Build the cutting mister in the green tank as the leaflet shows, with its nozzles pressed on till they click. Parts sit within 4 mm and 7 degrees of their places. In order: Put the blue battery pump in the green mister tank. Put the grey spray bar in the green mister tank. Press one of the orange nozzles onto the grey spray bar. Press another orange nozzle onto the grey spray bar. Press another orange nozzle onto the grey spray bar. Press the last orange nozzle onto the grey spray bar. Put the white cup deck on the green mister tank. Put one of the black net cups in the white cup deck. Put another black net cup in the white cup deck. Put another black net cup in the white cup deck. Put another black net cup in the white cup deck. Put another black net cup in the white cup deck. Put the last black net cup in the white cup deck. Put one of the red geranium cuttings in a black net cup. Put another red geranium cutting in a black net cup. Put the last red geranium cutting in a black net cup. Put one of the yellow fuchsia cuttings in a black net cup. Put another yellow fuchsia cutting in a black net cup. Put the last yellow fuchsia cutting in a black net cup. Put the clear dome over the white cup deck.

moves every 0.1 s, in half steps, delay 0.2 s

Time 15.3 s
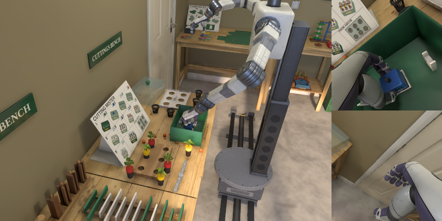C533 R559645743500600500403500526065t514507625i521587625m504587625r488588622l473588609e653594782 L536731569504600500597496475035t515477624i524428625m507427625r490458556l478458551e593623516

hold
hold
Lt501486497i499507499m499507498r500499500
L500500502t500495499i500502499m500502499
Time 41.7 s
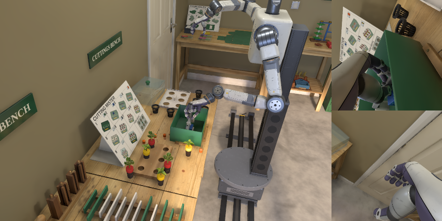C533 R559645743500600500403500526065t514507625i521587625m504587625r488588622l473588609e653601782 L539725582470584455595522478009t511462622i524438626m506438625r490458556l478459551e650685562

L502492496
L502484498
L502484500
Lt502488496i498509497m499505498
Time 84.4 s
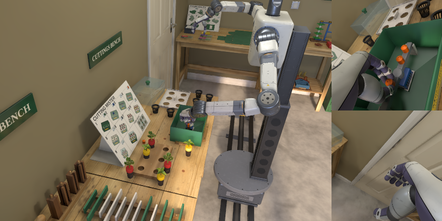C533 R562646753500600500403500526065t515507625i521587625m504587625r488588622l473588609e665605771 L535723562503599513550510414009t515466624i524442626m506442625r490457556l478458551e615653508

hold
L502510500
L502504500
L502498500
L500494500
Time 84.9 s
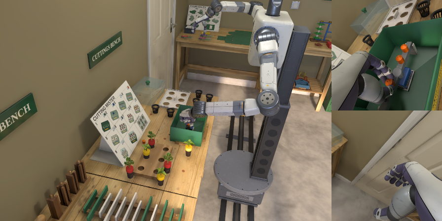C533 R562646753500600500403500526065t515507625i521587625m504587625r488588622l473588609e665605771 L535723562503599513550510414009t515466624i524442626m506442625r490457556l478458551e615653508

L500492502
hold
hold
hold
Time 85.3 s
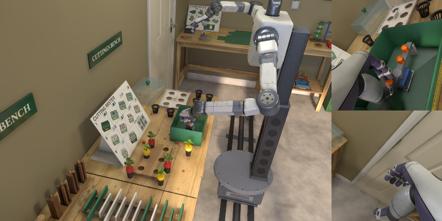C533 R562646753500600500403500526065t515507625i521587625m504587625r488588622l473588609e665605771 L535722562504599513550509414009t515466624i524442626m506442625r490457556l478458551e615653507

L500504498t502479492
L500506498t502484495i498510497m500508497
Lt501495499i499503499m500503499
Lt500501500i500499500m500499500
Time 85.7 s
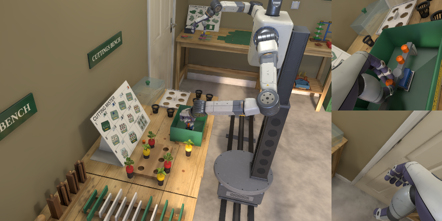C533 R562646753500600500403500526065t515507625i521587625m504587625r488588622l473588609e665605771 L535723562504599513550509414009t515466624i525442626m506442626r490457556l478458551e615653508

Lt500503500i500497500m500497500
Lt500504500i500495500m500495500
Lt500506499i500492499m500492499r500502504l500502504
Lt500503500i499494499l500501503
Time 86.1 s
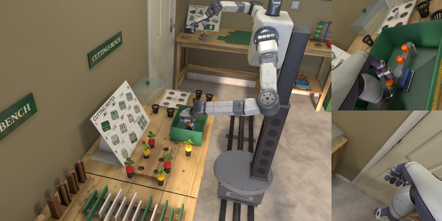C533 R562646753500600500403500526065t515507625i521587625m504587625r488588622l473588609e665605771 L535723562504599513550509414016t515470624i525439626m507439626r490457556l478458551e615653508

Li499497500m500497500r500502507l501502505
L500496500l500500503
L500472500m500501500r500500504l500500503
L498444500t500501500m500499500r500500502l500500502
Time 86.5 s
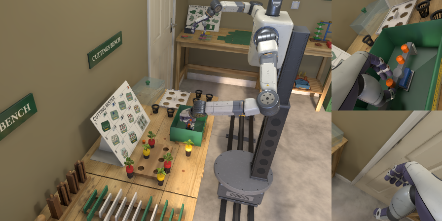C533 R562646753500600500403500526065t515507625i521587625m504587625r488588622l473588609e665605771 L535723562504599513550509414025t515473624i524433626m506433625r490460563l478460556e615653507

L484434496498490502500m500499500r500500502
L470442491496478502500l500500501
L456464487494468502500r500500501
L448486485492464500500l501500501
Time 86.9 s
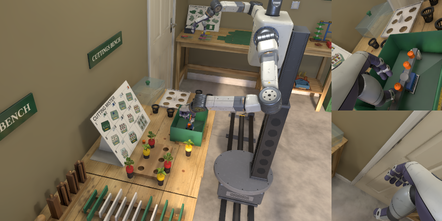C533 R562646753500600500403500526065t515507625i521587625m504587625r488588622l473588609e665605771 L532711561502599512556509417026t515474624i524433626m507432625r490460565l478460558e615646504

L444498483492460500500l501501501
L444500483492460502500
L444498483492460502500
L444498483492460502500
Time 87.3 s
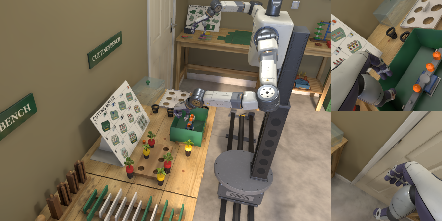C533 R562646753500600500403500526065t515507625i521587625m504587625r488588622l473588609e665605771 L523709558500600507573505432026t515474624i524433626m507432625r490460566l479461559e612644503

L444500483490460502500
L444500483490460502500
L444500483492460502500
L444500483492460502500
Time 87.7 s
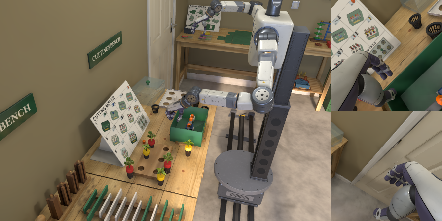C533 R562646753500600500403500526065t515507625i521587625m504587625r488588622l473588609e665605771 L510709554497600500590502457026t515474624i524433626m507432625r490460566l479461559e606651508

L444500483492460502500
L444498483490460502500
L444500483490460500500
L442500483490460500500
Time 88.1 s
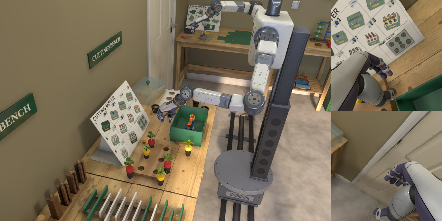C533 R562646753500600500403500526065t515507625i521587625m504587625r488588622l473588609e665605771 L499709550498600494599501483026t515474624i524433626m507432625r490460566l479461559e600659516

L442500483492460502500
L444500483490460502500
L444498483490460502500
L444500483490462502500
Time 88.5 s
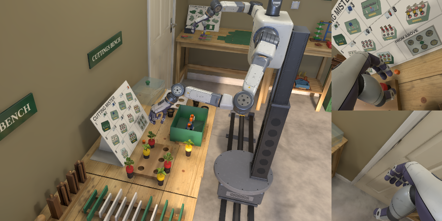C533 R562646753500600500403500526065t515507625i521587625m504587625r488588622l473588609e665605771 L487709546500599487599501511026t515474624i524433626m507432625r490460566l479461559e590664527

L442508483492460502500
L444522483492462502500
L450554487492468502500
L460586487492474502500
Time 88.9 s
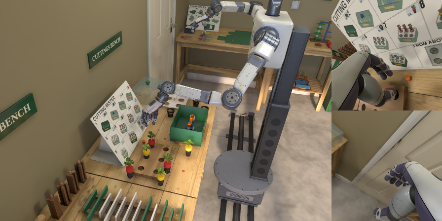C533 R562646753500600500403500526065t515507625i521587625m504587625r488588622l473588609e665605771 L476711543503598483593503537026t515474624i524433626m507432625r490460566l479461559e578665539

L478594494496484500500
L492578498
L500546500
L502518498498500502500
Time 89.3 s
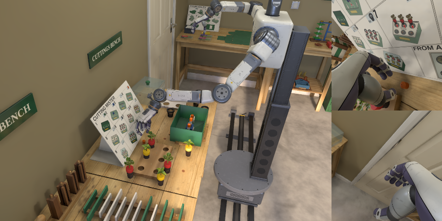C533 R562647753500600500403500526065t515507625i521587625m504587625r488588622l473588609e665605771 L471727541506598480587504549026t515474624i524433626m507432625r490460566l479461559e571666551

L500502498
hold
hold
L500516500
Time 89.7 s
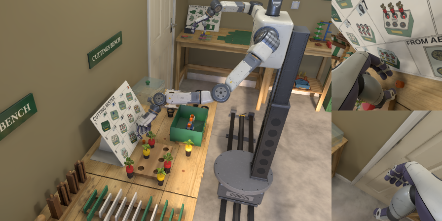C533 R562646753500600500403500526065t515507625i521587625m504587625r488588622l473588609e665605771 L471729541505598479587506549026t515474624i524433626m507432625r490460566l479461559e571666552

L500534500
L500542500
L500536500
L500522500
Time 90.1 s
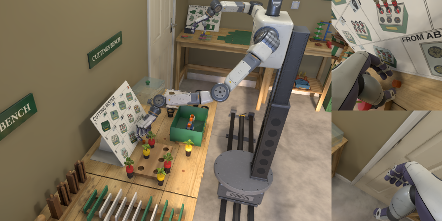C533 R562646753500600500403500526065t515507625i521587625m504587625r488588622l473588609e665605771 L471734541506598479587505549026t515474624i524433626m507432625r490460566l479461559e570666554

hold
hold
L500500500500500498500t500495500i500506500m500505500
L500500500
Lt500495500i500506500m500505500
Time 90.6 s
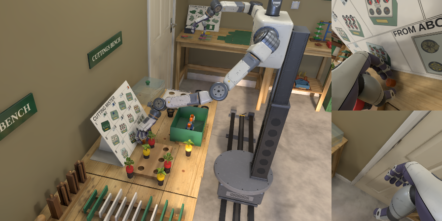C533 R562646753500600500403500526065t515507625i521587625m504587625r488588622l473588609e665605771 L471737541505598479587506549026t515474624i524433626m507432625r490460566l479461559e569666556

Lt500496500i500506500m500505500
Lt500496500i500506500m500505500
Lt500501500i500507500m500506500
Lt501495499i499503499m500502499
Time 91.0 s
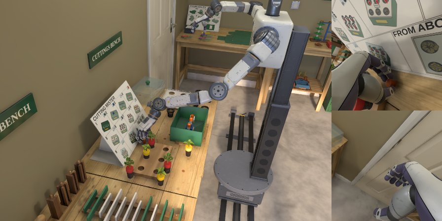C533 R562646753500600500403500526065t515507625i521587625m504587625r488588622l473588609e665605771 L471737541506598479587505549013t515468625i524441626m507439626r490460566l479461559e568665556

Lt501487496i499504497m499503497r500500498l500500498
Lt502480493i498506496m499505496r500500497
Li498508497m499507497r500500497l501500497
L500496500t502484495i498509497m500508497r500500497
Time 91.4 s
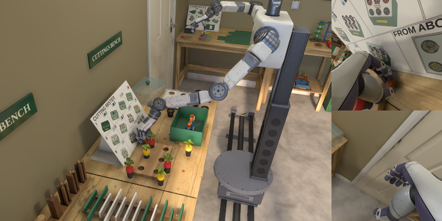C533 R562646753500600500403500526065t515507625i521587625m504587625r488588622l473588609e665605771 L471737541506598479587505549011t515467624i524443625m506440625r490460565l479461558e568665556

L500476500r500500497l501499498
L500450500r500500497l500500498
L500418500r500500497l500500498
L506402500e517494454
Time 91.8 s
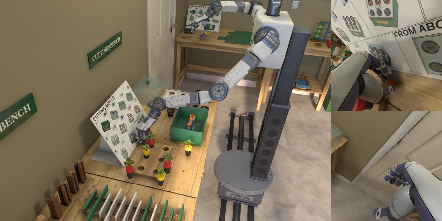C533 R562646753500600500403500526065t515507625i521587625m504587625r488588622l473588609e665605771 L471734541506598479587505549010t515466624i524443626m506440625r490460561l479460555e570666554

L528400505r500499497l500499498
L556414511500502500500
L586442518
L604470520502504500500r499499499l500499499
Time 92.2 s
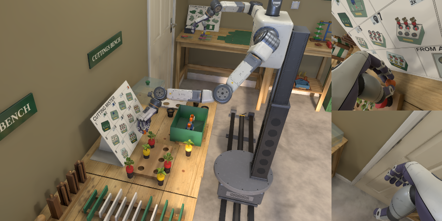C533 R562647753500600500403500526065t515507625i521587625m504587625r488588622l473588609e665605771 L474716542506598479587505548010t515466624i524443626m506440625r491459558l479460553e576666543

L612488523502504498500
L612492523500504498500
L611494525500504498500t501484495r500498499l500499499e581506454
L613494525
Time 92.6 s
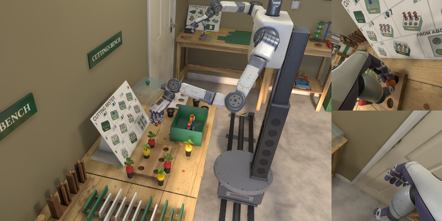C533 R562646753500600500403500526065t515507625i521587625m504587625r488588622l473588609e665605771 L494709546505598479589505546010t515466624i524443626m506440625r490459557l478459552e592671533

L613492525500504498500
L612496523
L604518520500504498500
L592542518
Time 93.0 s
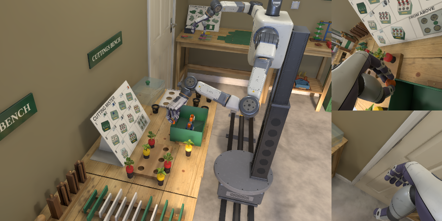C533 R562646753500600500403500526065t515507625i521587625m504587625r488588622l473588609e665604771 L517707550504598479590505543010t515466624i524443626m506440625r490457556l478458551e608671525

L560558513e554504495
L526558507502500500500e528506503
L504540500
L500518500
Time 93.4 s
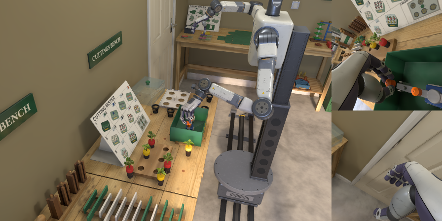C533 R562646753500600500403500526065t515507625i521587625m504587625r488588622l473588609e665604771 L532715554504598479591505542010t515466624i524443626m506440625r490457556l478458551e620671523

hold
hold
hold
L502500502500500508500t502479492i497512495m499511495
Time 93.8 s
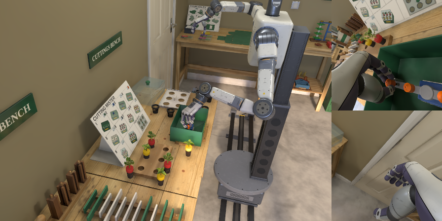C533 R562646753500600500403500526065t515507625i521587625m504587625r488588622l473588609e665605771 L532719554504598480591505542010t515466624i524443626m506440625r490457556l478458551e620672524

L504502504502500516500t502478491
L506506504
L504508502502500506500i498512495
L500510500
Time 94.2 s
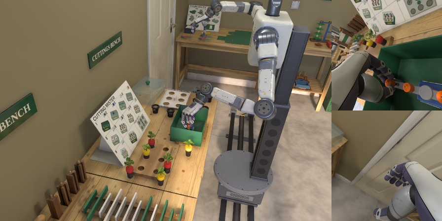C533 R562647753500600500403500526065t515507625i521587625m504587625r488588622l473588609e665605771 L533719554498598480590510542009t515465624i523443625m505441625r490457556l478458551e624672524

L500514500
L500516500
L500516500
L502516498
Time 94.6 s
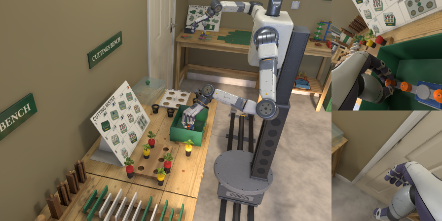C533 R562646753500600500403500526065t515507625i521587625m504587625r488588622l473588609e665605771 L533721554497598481590511542009t515465624i524443625m505441625r490457556l478458551e624672524

L502518496
L502524496
L504528496
hold
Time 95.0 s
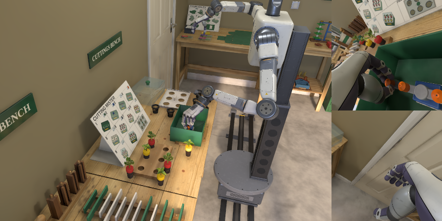C533 R562646754500600500403500526065t515507625i521587625m504587625r488588622l473588609e665605772 L533722554496598480590512542008t514465623i524443625m505441625r490457556l478458551e625673525

hold
hold
L502526494
L502528494
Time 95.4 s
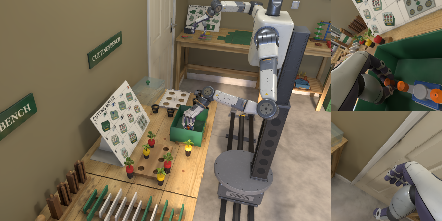C533 R562647754500600500403500526065t515507625i521587625m504587625r488588622l473588609e665605772 L533723554495598480590513542008t514465623i524444625m505441624r490457556l478458551e625673525

L504528494
hold
hold
L502514496
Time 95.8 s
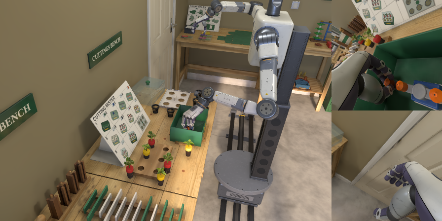C533 R562647754500600500403500526065t515507625i521587625m504587625r488588622l473588609e665605771 L533724554496598480590512542008t514465623i524444625m505440625r490457556l478458551e625673525

L502508498
L502500498
L502494500
L502492500
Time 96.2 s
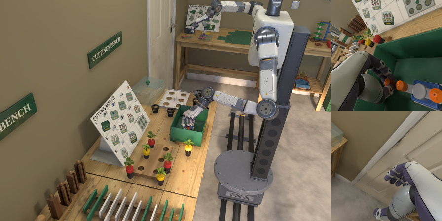C533 R562647753500600500403500526065t515507625i521587625m504587625r488588622l473588609e665605771 L533724554496598480590512542008t514465623i524443625m505440625r490457556l478458551e625673525

L500494500
hold
hold
hold
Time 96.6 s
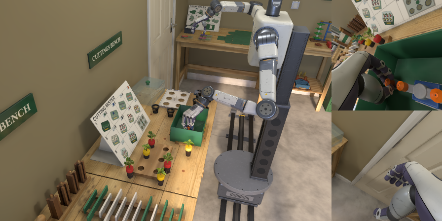C533 R562646753500600500403500526065t515507625i521587625m504587625r488588622l473588609e665605771 L533723554497598481590511542008t514465623i524443625m505440625r490457556l478458551e625673525

L500502500t503481493i498511496
L500504500t502486496i498508498m500508497
Lt501495499i499503499m500503499
Lt500501500i500499500m500499500
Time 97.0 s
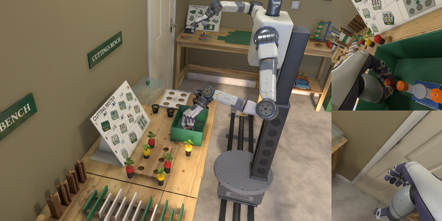C533 R562646753500600500403500526065t515507625i521587625m504587625r488588622l473588609e665605771 L533723554497598481590511542008t514465623i524443625m505440625r490457556l478458551e625673525

L500502500t500503500i500497500m500497500
Lt500504500i500495500m500495500
Lt501506500i500491499m501494500r500502504l500502504
Lt501504501m501497500r500501503l500501503
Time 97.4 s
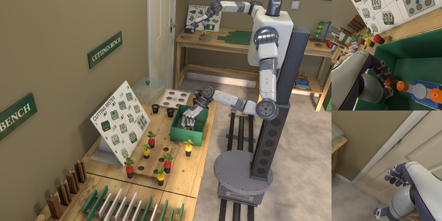C533 R562646753500600500403500526065t515507625i521587625m504587625r488588622l473588609e665605771 L533723554497598481590511542014t514468624i524441626m505437625r490457556l478458551e625673525

Li500496500r500502506l501502505
L500496500r500501504l500500503
L500472500r500500504l500500503e492490488
L500442502r500500502l500500502e486484482
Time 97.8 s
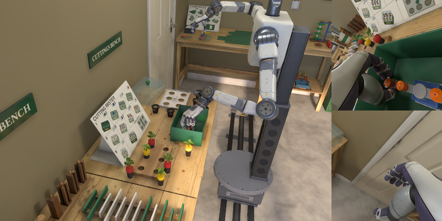C533 R562646753500600500403500526065t515507625i521587625m504587625r488588622l473588609e665605771 L533723554497598481590511542025t515473625i524433625m506433625r490459561l478460555e625673525

L498414510500502500500r500500502
L495408526502506498500t500498500r500501503l501501502
L491434560502512498500t501493498i499502499m500503499r500501501l501501501
L486472592504518496500t500499500i499500500m501500500r500500501l501501501
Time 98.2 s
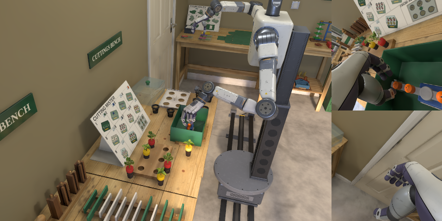C533 R562646753500600500403500526065t515507625i521587625m504587625r488588622l473588609e665605771 L533711556497598481590511541025t515473625i524433625m506433625r490459564l478460558e621671522

L483500614506522496500t500501500i500502500m500501500
L481508616506522496500e451532557
L483510618506522498500e453528559
L483510616506524498500
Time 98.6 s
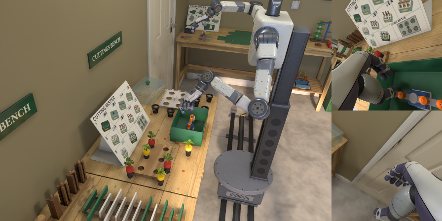C533 R562646753500600500403500526065t515507625i521587625m504587625r488588622l473588609e665605771 L531705571497599484594508532021t515470624i523434625m506434625r490460566l479461559e614675529

L483510614506524496500
L483510614506522496500
L481510616506522496500
L483510616506522498500
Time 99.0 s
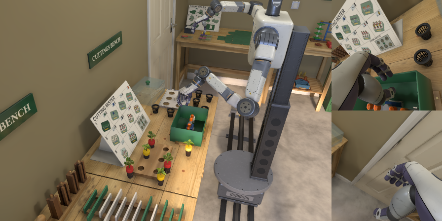C533 R562646753500600500403500526065t515507625i521587625m504587625r488588622l473588609e665604771 L527707597497599488599505515021t515471624i524436625m506435625r490460566l479461559e603682545

L483510616506524498500
L483510614508522498500e460504567
L481510614506522496500
L481510616506522496500
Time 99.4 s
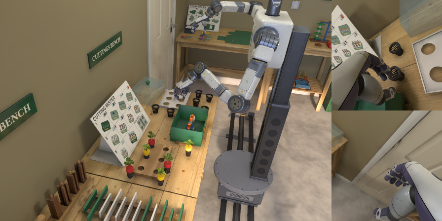C533 R562646753500600500403500526065t515507625i521587625m504587625r488588622l473588609e665604771 L524709618497600492600503502021t515471624i524436625m506435625r490460566l479461559e598684557

L483510616506524496500e462494569
L483514612508522498500e451482555
L486532602506520498500e457482547
L486554586506518498500e477488545
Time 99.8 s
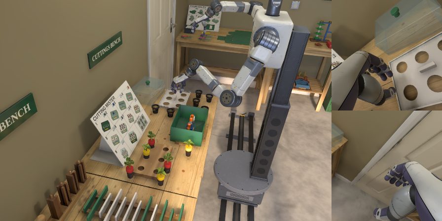C533 R562647753500600500403500526065t515507625i521587625m504587625r488588622l473588609e665605771 L521712644499600496599500484021t515471624i524436625m506435625r490460566l479461559e587682574

L493566554e497498534
L497562524
L500540506502502500500
L500518500
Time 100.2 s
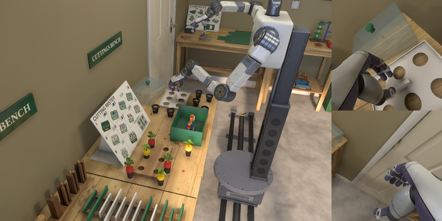C533 R562646753500600500403500526065t515507625i521587625m504587625r488588622l473588609e665604771 L518720658500600499597499474021t515471624i524436625m506435625r490460566l479461559e584681580

hold
L500500498
hold
L500510498
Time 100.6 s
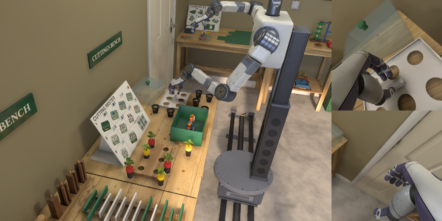C533 R562646753500600500403500526065t515507625i521587625m504587625r488588622l473588609e665604771 L519726659500600500596499473021t515471624i524436625m506435625r490460566l479461559e585681581

L498530498500498502500
L498544498
L500548500
L500536500
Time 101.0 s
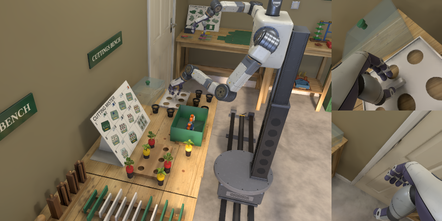C533 R562646753500600500403500526065t515507625i521587625m504587625r488588622l473588609e665604771 L518729659500600500597500474021t515471624i524436625m506435625r490460566l479461559e586682581

L500518500
hold
hold
Lt500496500i500504500m500504500
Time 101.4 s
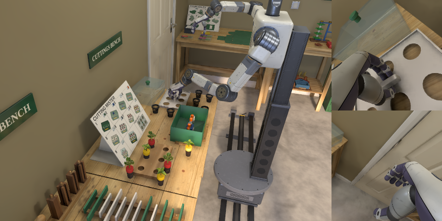C533 R562646753500600500403500526065t515507625i521587625m504587625r488588622l473588609e665604771 L518735659500600500597500474021t515471624i524436625m506435625r490460566l479461559e587682582

hold
Lt500496500i500504500m500505500
Lt500496500i500504500m500505500
Lt500496500i500504500m500505500
Lt500498500i500504500m501500500
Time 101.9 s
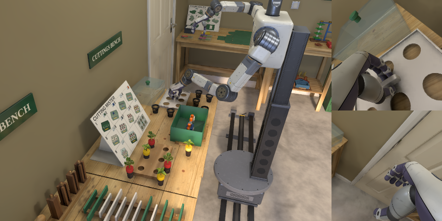C533 R562646753500600500403500526065t515507625i521587625m504587625r488588622l473588609e665604771 L518735659500600500597500474012t515467624i524440625m506440625r490460566l479461559e587682582

Lt500495499i499501500m500502499
Lt501485495i498505498m500507497r500500498l500499498
Lt503476491i498510496m499511495r500500497
Lt503475489i498511495m499512494r500500497l501500497
L500486500i498512495m499513494r500500497l501500498
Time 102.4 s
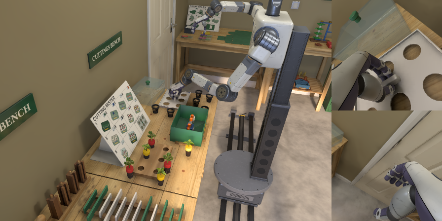C533 R562646753500600500403500526065t515507625i521587625m504587625r488588622l473588609e665604771 L518735659500600500597500474008t515464624i523442625m506442625r490460565l479461558e587682582

L500462500r500500497l501500498
L500428502t503476490r500500497l500500498
L500398500r500500497l500500498
L502384492e474486487
